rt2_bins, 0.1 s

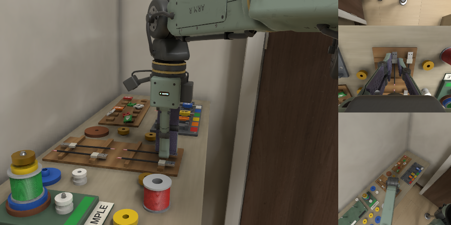R 574 107 32, 0 0 -100, -14 99 0, 14. Base. Camera 420 617 276, 27 -91 -30, -96 -29 4

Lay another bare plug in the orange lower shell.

0 128 128 131 128 128 128 235 128 128 128
